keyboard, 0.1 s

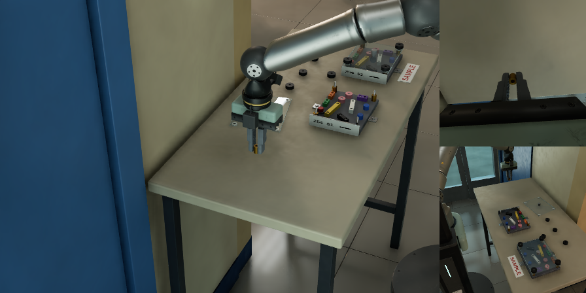R 63 957 1387, 0 100 0, 88 0 -47, 12. Camera 1849, -1 57 82, 100 3 0

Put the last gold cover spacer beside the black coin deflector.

> d21 r1 w15 x12
